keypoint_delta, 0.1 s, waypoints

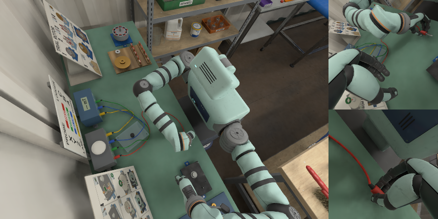R 208 828 231, 0 100 0, 84 0 55, 9, tips 13 28 104, 18 50 105, 4 50 105. L 140 657 -3, 0 100 0, 43 0 -90, 23, tips 13 -21 104, 18 -57 105, 3 -57 105. Base. Camera 859, 9 90 43, 99 -10 0

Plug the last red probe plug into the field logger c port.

R448471541500499507491499490t501515495i499491497m500495498 L500500501497500504501500496t500500500i500500500m500501500 B500501500
